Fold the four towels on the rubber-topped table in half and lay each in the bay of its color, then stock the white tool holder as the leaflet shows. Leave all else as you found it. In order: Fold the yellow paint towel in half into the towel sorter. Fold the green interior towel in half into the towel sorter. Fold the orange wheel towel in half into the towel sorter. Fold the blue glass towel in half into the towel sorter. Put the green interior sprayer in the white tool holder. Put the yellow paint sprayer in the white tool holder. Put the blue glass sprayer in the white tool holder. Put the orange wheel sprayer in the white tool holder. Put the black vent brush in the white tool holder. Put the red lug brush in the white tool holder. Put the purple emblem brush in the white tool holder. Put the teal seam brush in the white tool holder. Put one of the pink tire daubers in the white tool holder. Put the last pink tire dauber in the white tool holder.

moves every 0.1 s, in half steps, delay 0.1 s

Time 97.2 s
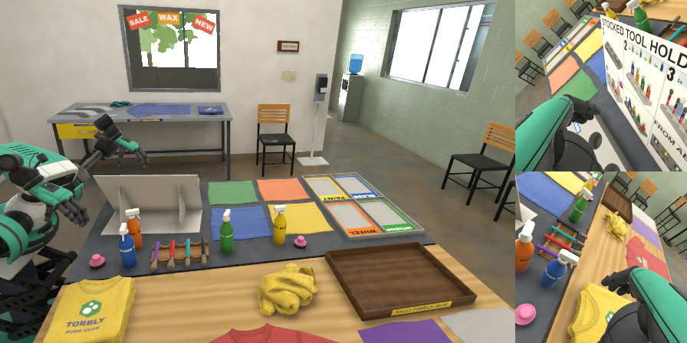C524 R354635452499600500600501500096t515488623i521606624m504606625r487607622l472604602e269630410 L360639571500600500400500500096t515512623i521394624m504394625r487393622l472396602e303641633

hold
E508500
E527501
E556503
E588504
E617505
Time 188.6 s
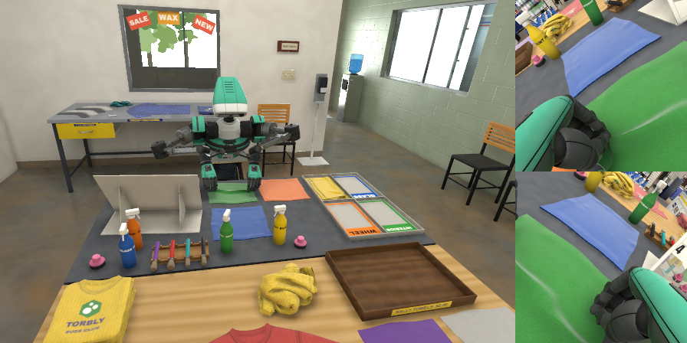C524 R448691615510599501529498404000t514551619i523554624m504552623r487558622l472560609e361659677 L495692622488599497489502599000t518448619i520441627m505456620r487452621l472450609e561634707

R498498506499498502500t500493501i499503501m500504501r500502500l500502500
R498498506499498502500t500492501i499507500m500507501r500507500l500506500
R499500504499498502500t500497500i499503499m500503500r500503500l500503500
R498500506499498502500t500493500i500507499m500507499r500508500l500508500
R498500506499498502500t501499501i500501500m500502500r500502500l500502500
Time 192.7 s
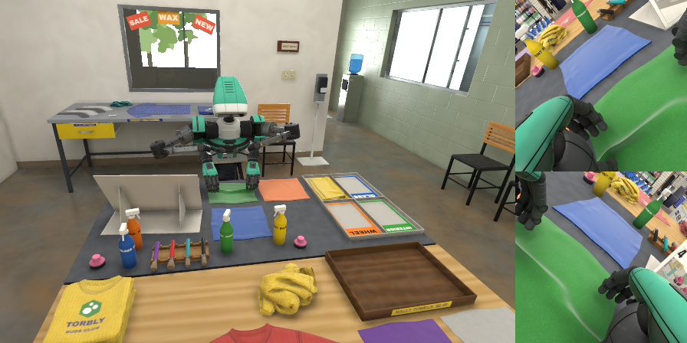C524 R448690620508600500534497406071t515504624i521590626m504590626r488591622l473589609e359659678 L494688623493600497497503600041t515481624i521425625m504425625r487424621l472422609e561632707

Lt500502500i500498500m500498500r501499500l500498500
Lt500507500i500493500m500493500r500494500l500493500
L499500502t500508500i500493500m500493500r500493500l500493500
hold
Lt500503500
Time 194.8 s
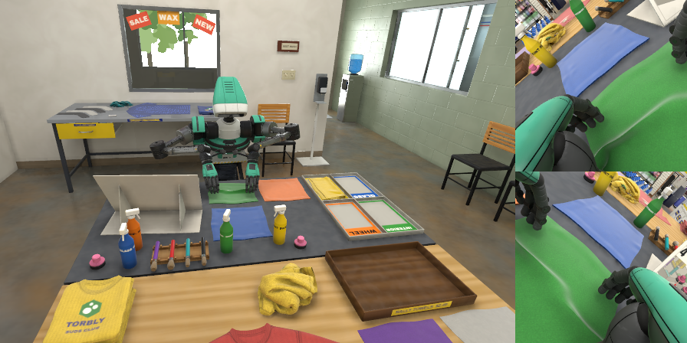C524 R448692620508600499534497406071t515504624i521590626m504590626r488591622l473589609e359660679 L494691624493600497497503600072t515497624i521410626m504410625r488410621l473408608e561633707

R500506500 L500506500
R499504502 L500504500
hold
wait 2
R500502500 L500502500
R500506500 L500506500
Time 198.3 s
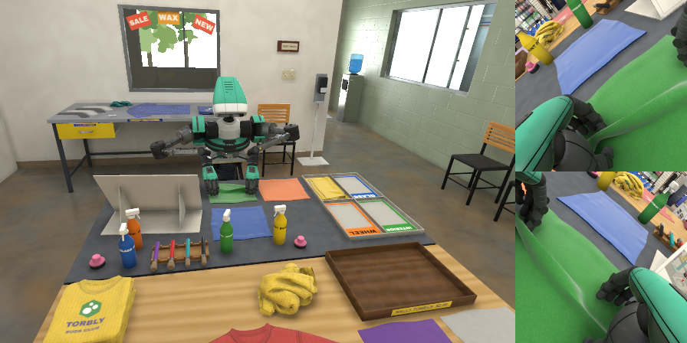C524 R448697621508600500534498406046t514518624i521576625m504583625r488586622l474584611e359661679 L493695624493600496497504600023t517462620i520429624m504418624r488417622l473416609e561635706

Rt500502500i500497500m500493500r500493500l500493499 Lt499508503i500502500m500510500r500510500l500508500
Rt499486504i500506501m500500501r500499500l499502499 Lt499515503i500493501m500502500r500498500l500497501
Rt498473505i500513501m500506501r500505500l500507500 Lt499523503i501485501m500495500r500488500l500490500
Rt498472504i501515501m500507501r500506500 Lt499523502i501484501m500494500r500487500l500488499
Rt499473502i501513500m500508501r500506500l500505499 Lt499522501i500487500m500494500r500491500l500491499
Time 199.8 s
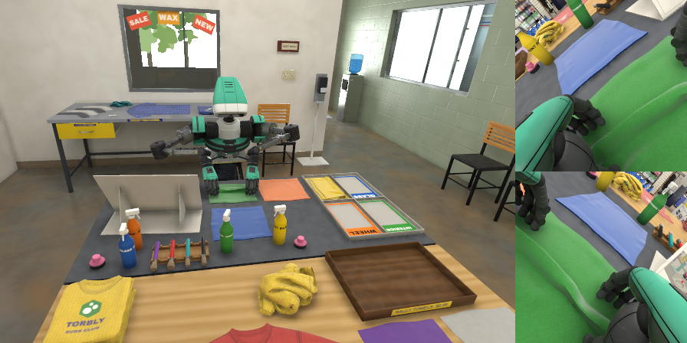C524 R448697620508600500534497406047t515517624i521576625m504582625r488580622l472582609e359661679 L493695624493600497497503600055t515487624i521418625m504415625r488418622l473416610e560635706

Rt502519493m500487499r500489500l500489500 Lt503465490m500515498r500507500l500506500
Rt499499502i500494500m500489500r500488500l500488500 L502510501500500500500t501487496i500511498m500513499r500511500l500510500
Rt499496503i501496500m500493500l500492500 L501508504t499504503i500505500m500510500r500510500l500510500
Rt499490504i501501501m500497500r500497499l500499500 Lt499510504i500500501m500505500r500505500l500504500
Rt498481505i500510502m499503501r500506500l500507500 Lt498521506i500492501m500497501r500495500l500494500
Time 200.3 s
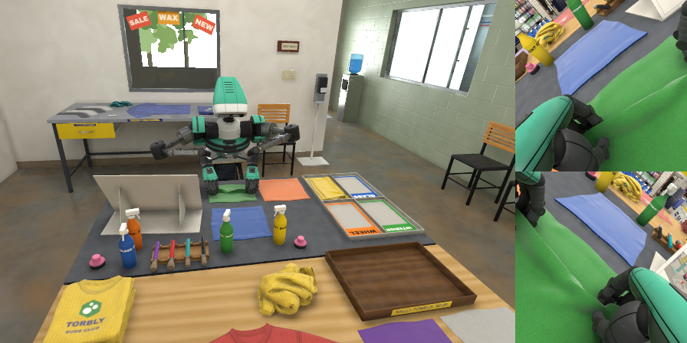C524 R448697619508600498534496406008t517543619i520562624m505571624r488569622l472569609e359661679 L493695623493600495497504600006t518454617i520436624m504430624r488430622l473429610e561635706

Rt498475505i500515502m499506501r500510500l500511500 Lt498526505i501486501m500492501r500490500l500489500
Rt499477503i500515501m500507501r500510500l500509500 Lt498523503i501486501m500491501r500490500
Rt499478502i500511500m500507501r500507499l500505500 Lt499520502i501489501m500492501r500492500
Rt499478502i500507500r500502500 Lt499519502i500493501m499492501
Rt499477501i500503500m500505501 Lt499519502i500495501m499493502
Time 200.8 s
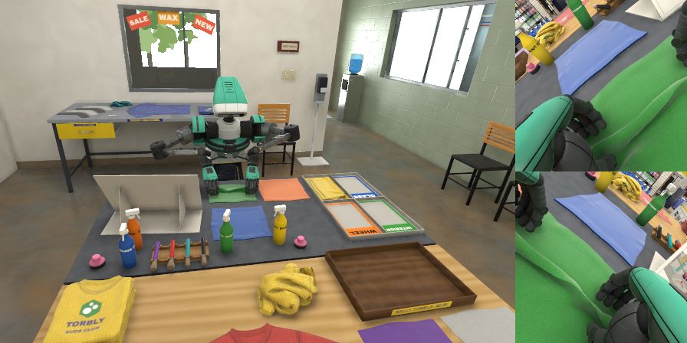C524 R448697620508600498534496406035t516527623i521578625m504577625r488579621l472580609e359661679 L493695624493600496497504600037t516476623i521422625m504425624r488421622l472420610e561635706

Rt498476501i500499500 Lt499519501m499494501
Rt498476501i500497500 Lt499518501i500499500m500495501r500501500
Rt499487501m500499500r500498500l500498500 Lt499509501i500501500m500500501r500503500l500501500
Rt499499501r500495500l500496500 Lt499503500i500504499m500503500r500504500l500502500
Rt500511498i500494499m500496499 Lt499501500i500505500
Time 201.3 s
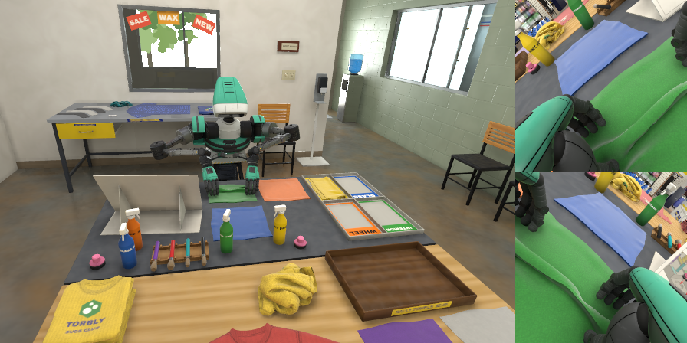C524 R448697619508600499534496406045t516520624i521579625m504580625r488579622l472580609e359661679 L493695623493600496497504600047t516482624i521418626m504421625r488420622l472420610e561635706

Rt501520496i500489499m500493499 Li499500500m500501500r500503500l500502500
Rt501519496i500490499m500493499r500498500l500498500 Lt500492499i500503499m500504499r500504500l500503500
Rt501512498i500495499r500497500l500497500 Lt501484497i500508499m500507499
Rt500501501m500494500r500494500l500494500 Lt501481496i500510499m500508499
Rt499495502r500494500 Lt501484497m500508499r500502500l500502500
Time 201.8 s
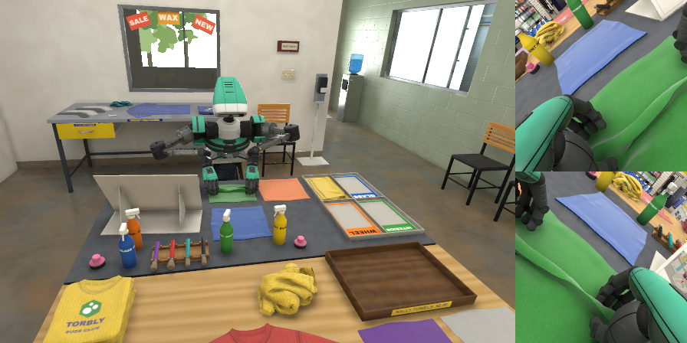C524 R448697620508600499534496406020t516537621i521569624m504575624r488573622l472575609e359661679 L493695624493600496497504600041t515478624i521424625m504421625r488426622l472424610e561635706

Rt499494502i500501501l501496500 Lt500495499r500504500l500504500
Rt499494502i500502501r500498500l501499500 Lt500502501i500501500r500502500
Rt499490502i500503501m500499500r500502500l500502500 Lt499508502i500499500m500504500r499500500l500500499
Rt499486502i500505500m499500500r500505500l500506500 Lt499514503i500497501m500502501r500497500l500497500
Rt499485502i500505500m500501500r500506499l500506500 Lt499515503i500496501l500496500
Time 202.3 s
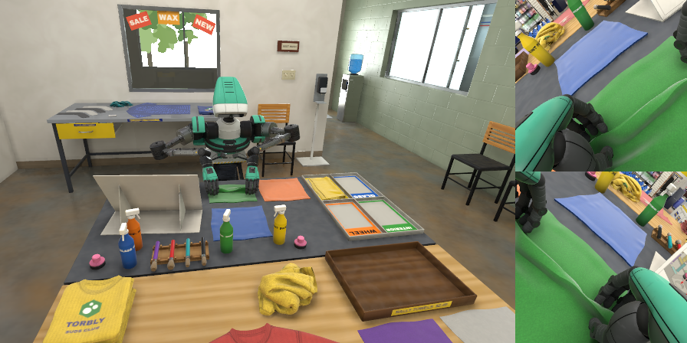C524 R448697619508600498534496406022t516535622i521569625m504574625r488569622l473571609e358661679 L493695623493600495497505600024t516466622i521429625m504424625r488428622l472427609e561635706

Rt499484502l500504500 Lt499514502r500497500
Rt499484502i500503501m500500501r500503500 Lt499514502i500497500
Ri500500501m499498501r500499500l500499500 Lt499511502i500499500m500505500r500501500l500501500
Rt498484503m499498501 Lt499511502i500501500m500506500r500502500
Rt499494502i500496500m500497500r500496500l500497500 Lt499504501i500503500r500504500l500503500
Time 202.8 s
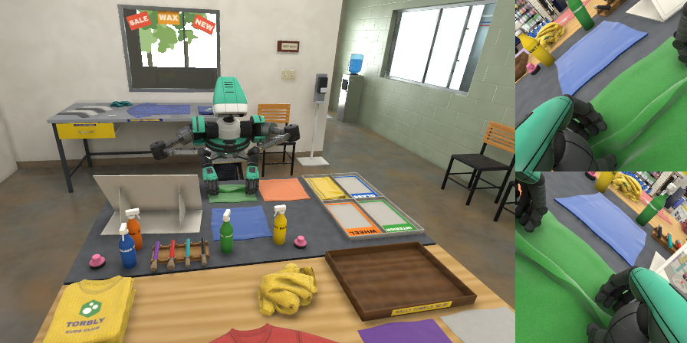C524 R448697619508600499534496406032t516527623i521574626m504574625r488574621l472576609e359661679 L493695623493600495497504600035t515475624i521426625m504425626r488426622l472424609e561635706

Rt500507499i500493499m500497499r500494500l500494500 Lt500490498i500506499m500504499r500505500l500505500
Rt502520494i500487497m500493498r500494500 Lt502478493i500512497m500508497r500505500l500505500
Rt502523492i500487496m500491497l500496500 Lt502473491i499514497m500510497
Rt502524491i500489496m500490497r500497500l500497500 Lt503473489i499514496m500512497r500503500l500503500
Rt501510497i500494499r500497500l500497500 Lt501487495m500511498r500503500l500503500
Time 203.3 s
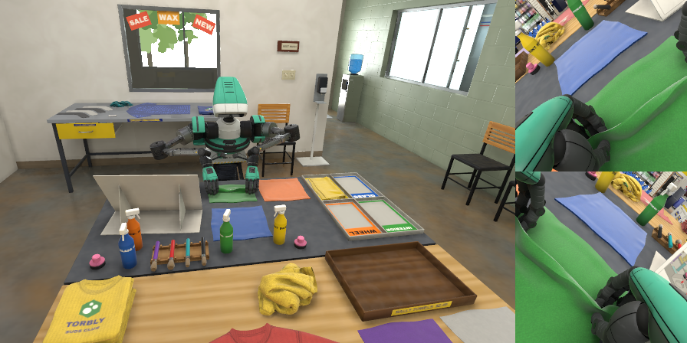C524 R448697620508600499534496406009t517543619i521562623m504571624r488567621l472569609e358661679 L493695623493600495497504600007t517455618i521438623m504428624r488432622l472430609e561635706

Rt501511496i499492499m500490499 Lm500510499r500503500l500504500
Rr500497500l500497500 Lt501493497i500508498r500504500
Rt500507498i499493499r500496500l500497500 Lt500498500i500506499m500507499r500504500l500503500
Rt500502500i500496499m500492499r500495500l500497500 Lt500502502i500504500
Rt499499501i500498500m500493499l500497500 Lt499505502i500502500m500505499r500503500l501502500
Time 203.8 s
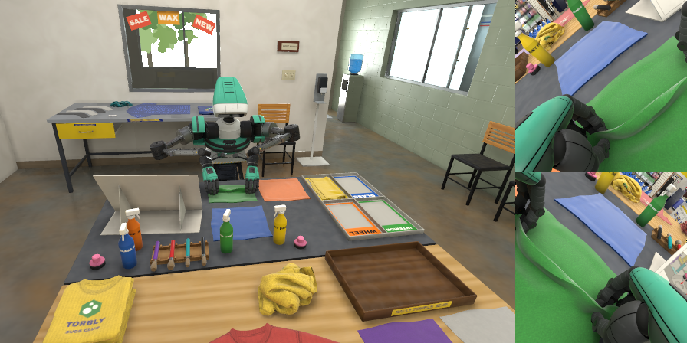C524 R448697619508600498534495406007t517543620i520561624m504569625r488564622l472565609e358661679 L493695623493600495497505600005t516455619i521438624m504431625r487436622l472435609e561635706

Rt499497501i500499500 Lt499506503i500501500m500505500
Rt499495502i501500500m500494499r500497500 Lt499507502i500499500l500502500
Rt499494502i500501500 Lt500506502m500504500r500502499l500501500
Rt499494502m500495500 Lt500506502
Ri500502501r500498499 Li500498501
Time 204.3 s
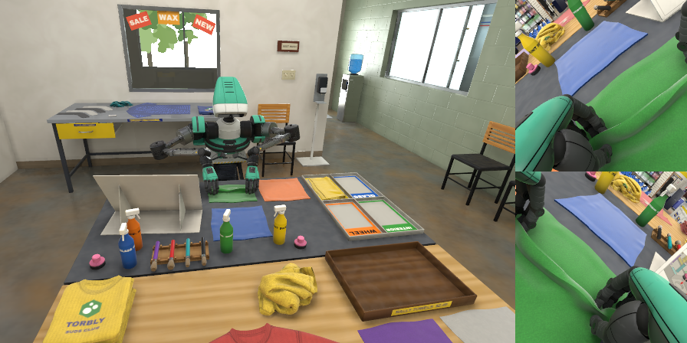C524 R448697619508600498535495406012t516538622i521562625m504569626r488561622l472562609e358661679 L493695623493600495497505600013t515462623i521437624m504431625r487439622l473437609e561635706

Rt499495501 Lt500505501
Rt499495501
Rl500499500
Ri500501500 Lt500504501
hold
Rt499496501l500501500 Lt500499500i500501500m500505499
Ri500499500m500498499r500503500l500504500 Lt500494499i500503499m500506499
R499510504t500502500i500496499m500496499r500499500l500501500 Lt501485495i500508498m500509498
Rt501512496i500491497m500493498r500499500 L501510504t503476490i500513496m501512497
Rt502522491i499486495m500490497 Lt502482492r500501500l500501500
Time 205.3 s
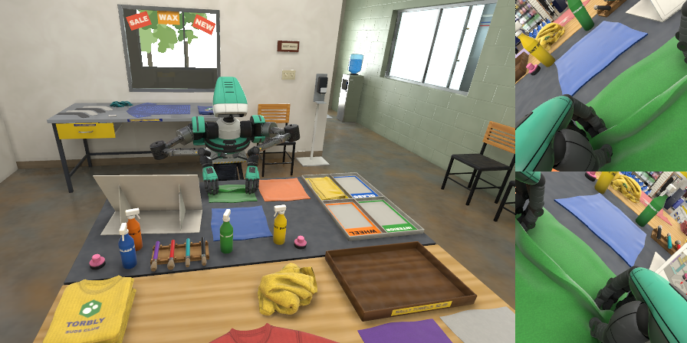C524 R448697619508600498534495406015t516536623i521563625m504569626r488561622l472564609e359661679 L493695623493600495497505600009t516459622i521440624m504431625r487439621l473437609e561635706

Rt503522490i499488496m500489497 Lt502486493r500502500l500502500
R497508503t504529483i499483493m500486495 Lt502482491i499513496m500511497r500502500
Rt505530482i499481492m500487495l501499500 L498508506t502481490i499513495m500511497
Rt505531482m500487496r500498500l501498500 Lt504472483i499519492m500514495r500501500l500501500
R497506503502502501500i499480492 Lt504471482r500501500l500502500
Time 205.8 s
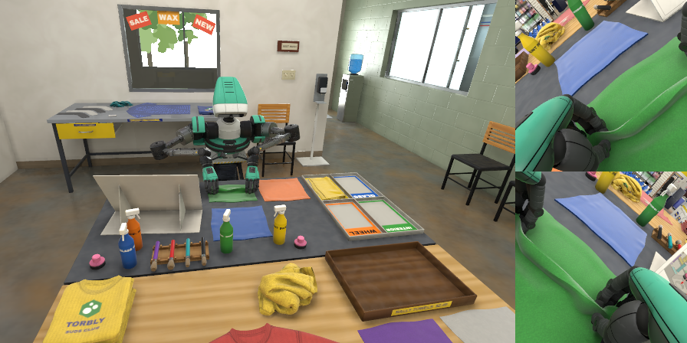C524 R448697620508600498535496406005t516542621i520559624m504565624r487561622l472562609e359661679 L493695623493600495497504600003t516455621i521440624m504435625r487441621l473439609e561635706

Ri500479492m501488496r500497500l500498500 L501506504t504471482i498520491m500511496r500502500
R498506501t506531481i501478491m501487495r500496499l500498500 Li497521491
R498506501t507532481 Lt504471482l500501500
Ri503478491l500499500 Lm501509497r500501500l500502500
Rl500499500 L501504502t502471482r500502500
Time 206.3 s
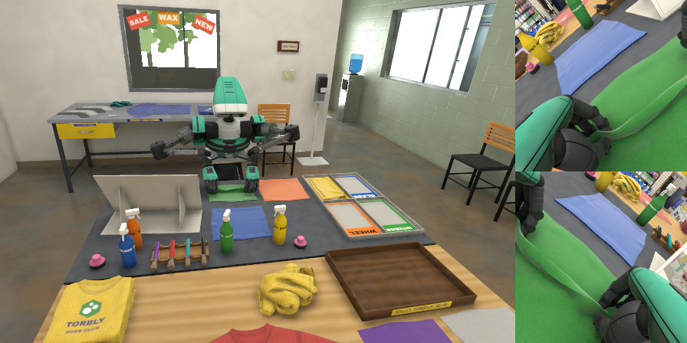C524 R448697620508600498534496406004t513543621i516559624m504563625r487560622l473559609e359661679 L493695624493600496497504600000t519453620i527441624m504442623r488443621l472441609e561635706

Rr501497500 Li492520492
Rt505533480i498477490m501487495r501497500l500499500 Lt502470481m500509496
Li493522491l500501500
Ri496478490r500497499 Lm501509496r500501500
R499506502l500499500 Li497524490
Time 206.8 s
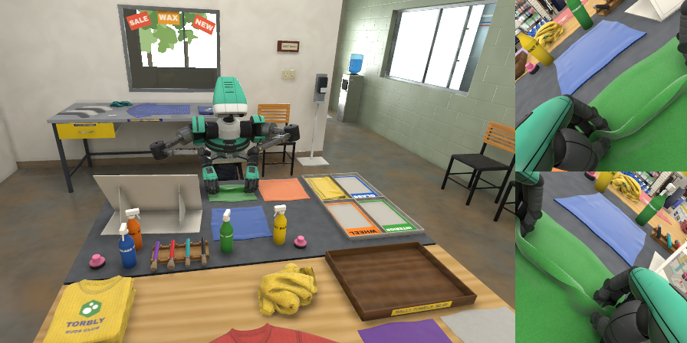C524 R448697620508600498534496406003t518543622i526558625m505564625r488558622l473558609e358661679 L493695624493600496497504600000t516452620i522440625m503443623r488445621l472443609e561635706

Rt504533480
Rt505533480i498477490
Lt502470481m500510496l500501500
hold
Rm500487495
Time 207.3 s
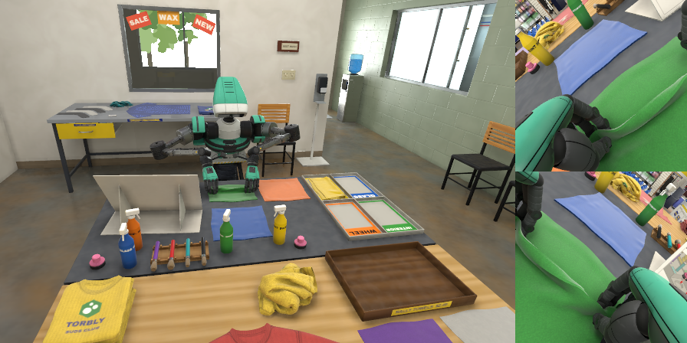C524 R448697620508600498534496406003t513543621i517559625m505563625r487556622l473557609e359661679 L493695624493600496497504600000t519453621i526441625m504443624r488446621l472444609e561635706

Lt502469480m501509496r500501501
Li493524489
R498502501 L500502500
R498500501 L502498501
R498494499r500498500 L502492501
R498488499m500487495 L502486501l500501500
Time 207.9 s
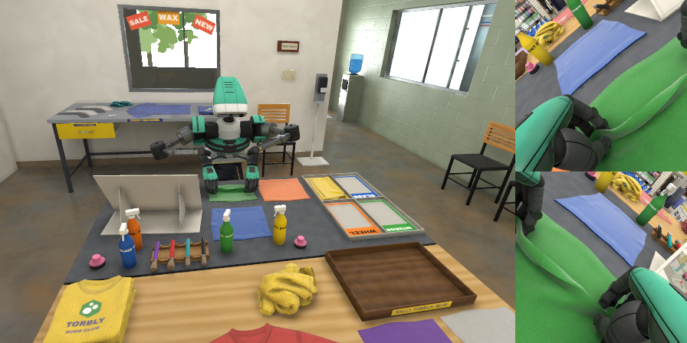C524 R448697620508600499534496406003t512543621i516559625m505563625r487556622l473557609e359661679 L493695624493600496497503600000t519452621i525440626m504444623r488447622l472445609e561635706

R498482499 L502482501i495525489
R498478499t508534480 L501480502
R499478498i503476490 L501480502
R497478497m501487495l500499500 L502478501
R497478497t507534479i501475489 L502476501
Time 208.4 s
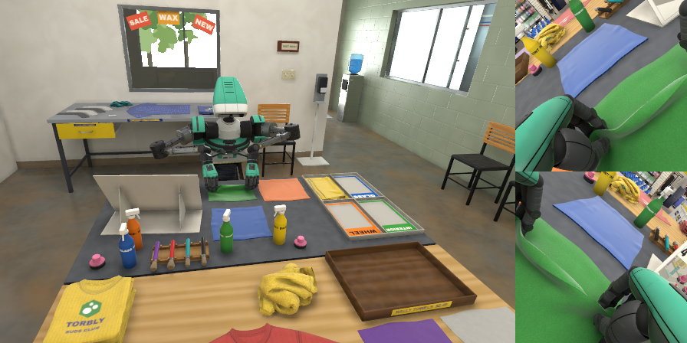C524 R448692620508600499534496406002t513543622i519559625m504562625r487555622l473557609e359660678 L493691625493600496497503600000t517452621i522440626m503445623r488447622l472446609e561633707

R499474498t506535479m500486494r500498500l500499500 L501474502
R501472498l500499500 L501474502
R501470498502498501500 L501470502500498500500e499482504
R499468496i498475489 L503468503
R501466496t506536478 L503466505501498498500
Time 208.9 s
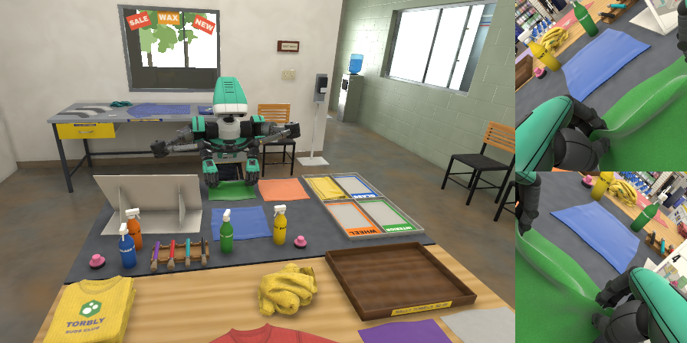C524 R448685619508600500535497406002t515543622i521559626m504562626r487553622l472555609e360658677 L493684625493600496496503600000t517452621i522440626m503445623r488447622l472446609e561630708

R501466496499498502500e506482493 L503464505
R501464496i498475488m501486494l500499500 L501464504500498500500
R501464498m501485494r500499500 L503466503
R501466498 L503466503502498499500
R502468499 L503466503
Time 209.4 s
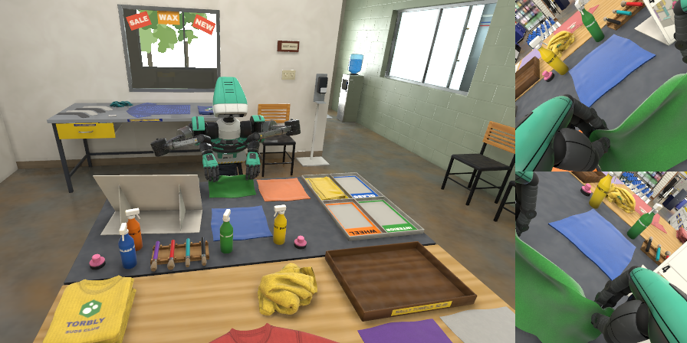C524 R449676618508600500536497407002t515543622i522558626m505562626r487553622l472554609e362654675 L494675626493600496495503600000t517452621i522440626m503445623r488447622l472446609e561627709

R502468499t506537477i497475488 L503468503
R502468499 L506470502
R505466497 L506468500
R507466496 L508466500e498482508
R508466494i499474488 L511466499
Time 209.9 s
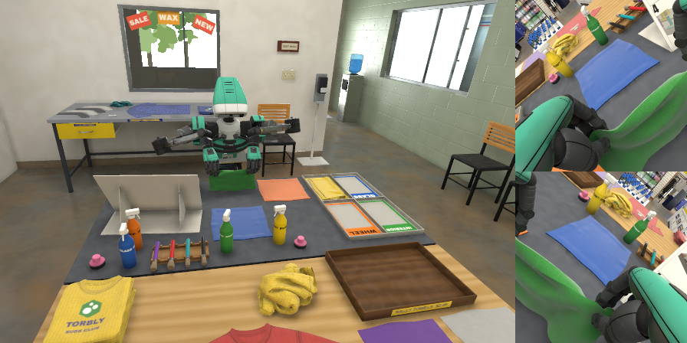C524 R450668618508600500536497407002t515543622i521558626m505561626r487552622l472554609e365651673 L495666626493600497494502600000t517452621i522440626m503445623r488447622l472446609e561624710

R508466494 L511468497
R509468496 L511468497
R507472496502502501500 L511472497
R507478496 L511476497
R505482495 L507484498500502500500
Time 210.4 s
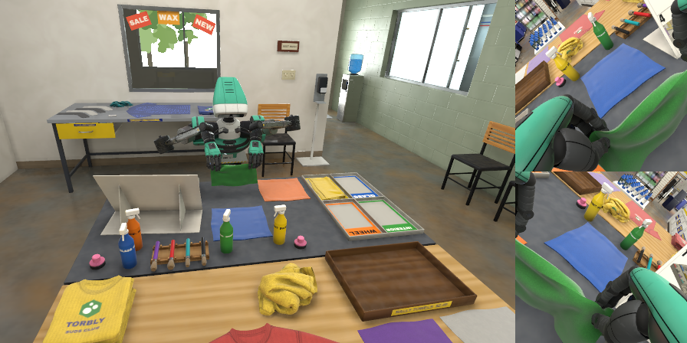C524 R453660616508600500536498407002t515543623i521558626m505561626r487552622l472554609e369648670 L497658625493600497494502600000t517452621i522440626m503445623r488447622l472446609e561621711

R503488497 L504490499
hold
L502498501
hold
hold
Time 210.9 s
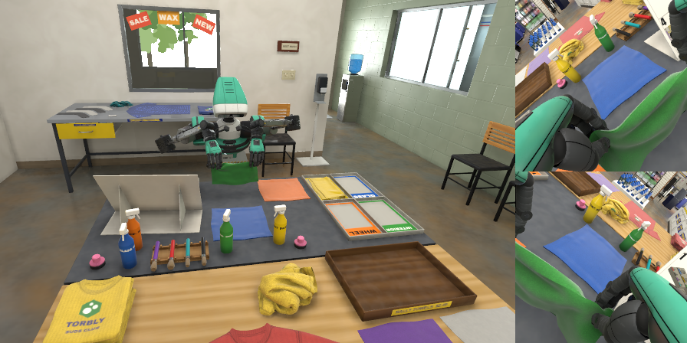C524 R454657616508600501536498407002t515543623i521558626m505561626r487552622l472554609e371647669 L498655625493600497495502600000t517452621i522440626m503445623r488447622l472446609e561621711

hold
hold
hold
hold
Lt504469480
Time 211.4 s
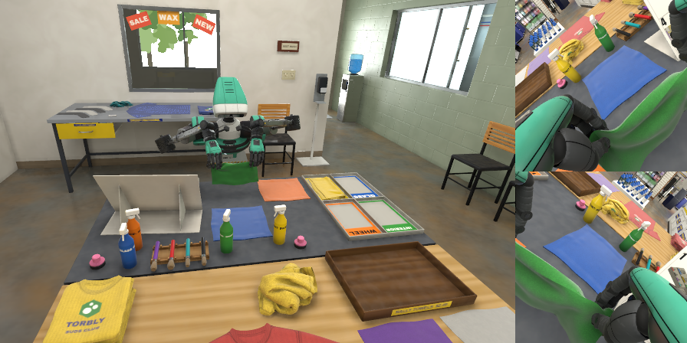C524 R454657616508600501536498407002t515543623i521558626m505561626r487552622l472554609e371647669 L498655625493600497495502600000t517452621i522440626m503445623r488447622l472446609e561621711

hold
hold
hold
Li497526488
hold
hold
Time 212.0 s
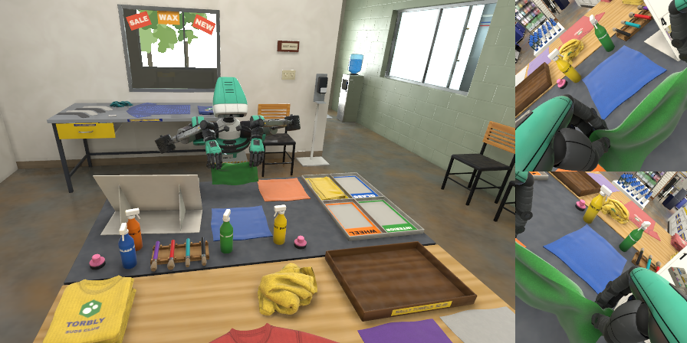C524 R454657616508600501536498407002t515543623i521558626m505561626r487552622l472554609e371647669 L498655625493600497495502600000t517452621i523440626m503445623r488447622l472446609e561621711

Lm501509496
hold
hold
hold
hold
